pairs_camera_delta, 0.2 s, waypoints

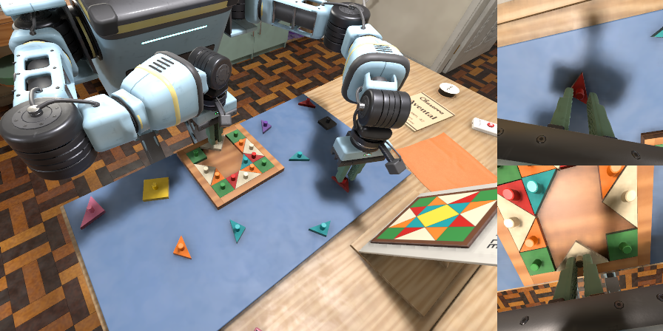R -91 -73 718, -5 62 78, -79 46 -41, 11. L 241 25 658, -4 63 78, -98 13 -16, 22. Base. Camera 578, 4 -63 -78

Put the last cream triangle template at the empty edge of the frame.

R: position x=-1 y=+1 z=+3 grip=-11 | L: position x=+1 y=+5 z=+6
